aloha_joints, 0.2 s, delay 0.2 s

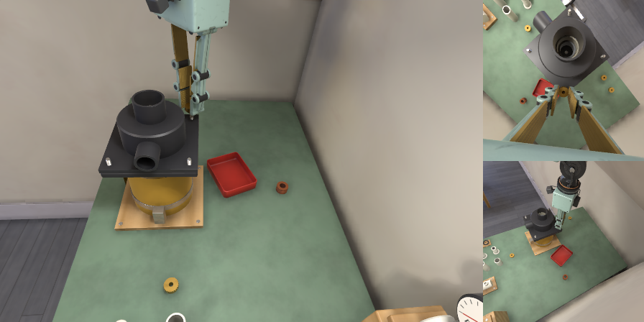R joints 37 50 73 0 59 -168, 779 -556 244, -3 2 -100, 75 66 0, 26. Torso joints 166. Camera 250 -584 581, 70 -14 -70, -10 -99 9
[0.639, 0.869, 1.273, 0.003, 1.035, -2.931, 0.15, 0.166]

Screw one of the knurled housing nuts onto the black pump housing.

[0.639, 0.884, 1.280, 0.003, 1.013, -2.931, 0.00, 0.166]
